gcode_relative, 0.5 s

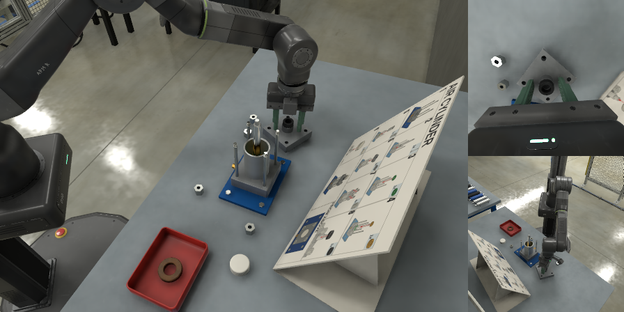R 758 -21 41, 0 0 -100, 93 -37 0, 49. Base. Camera 501 -616 660, 12 64 -76, 97 -23 -4

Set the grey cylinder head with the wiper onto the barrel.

G91 G1 X0.6 Y0.3 Z0.5 A0.0 B0.0 C0.0 S18.4
